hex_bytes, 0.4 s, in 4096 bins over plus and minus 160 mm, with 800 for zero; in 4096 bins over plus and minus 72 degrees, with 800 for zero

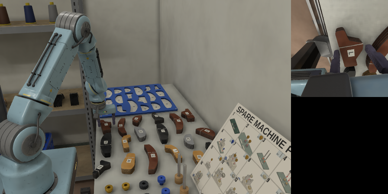R -233 560 1070, 0 100 0, 96 0 28, 59. Base. Camera 1367, -1 37 93, 100 3 0

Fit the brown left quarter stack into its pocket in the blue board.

8018008257F67F68006E4800800800
